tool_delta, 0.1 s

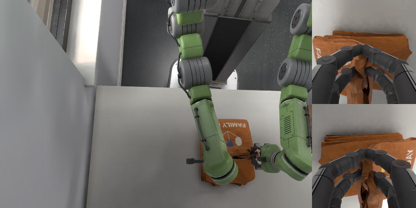R 198 1051 65, 7 98 16, -2 -16 99, 0, tips 19 -3 147, 18 6 148, -18 9 149, -18 -8 148. L 375 1051 73, -7 98 16, 1 16 -99, 0, tips 19 2 147, 18 -7 148, -18 -10 149, -18 7 147. Base. Camera 1203, 0 97 25, 100 0 0

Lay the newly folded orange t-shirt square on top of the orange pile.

R500487512494500500500t500524485i500464476m500460474r500537475 L502513512506500500501t500475485i500536476m500540474r500463476 B500500500
